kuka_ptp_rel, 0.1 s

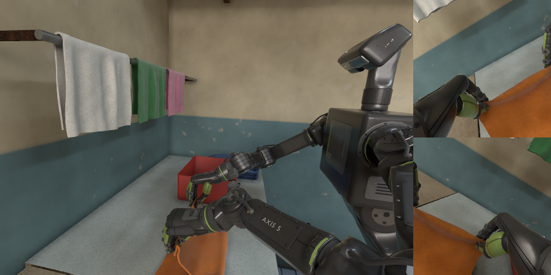R joints 54 13 -71 98 7 -74 74, 543 62 106, 29 20 -94, 95 7 31, 1, tips 15 35 125, 21 51 126, 5 52 127, -13 47 122, -27 49 109. L joints 53 66 -72 116 20 -47 79, 527 255 106, 31 -17 -93, -95 -7 -31, 0, tips 15 -37 125, 21 -52 126, 6 -51 127, -12 -47 122, -27 -49 109. Torso joints 464. Base. Camera 347 701 487, 23 -95 -21, -97 -24 4

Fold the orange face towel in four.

R: PTP_REL {A1 0.20, A2 0.22, A3 0.19, A4 0.87, A5 0.32, A6 -0.75, A7 -0.10}
R: GRIP(0.0)
L: PTP_REL {A1 2.29, A2 0.71, A3 -2.04, A4 0.83, A5 0.47, A6 -0.24, A7 0.76}
SET_torso({t1 -1.0})
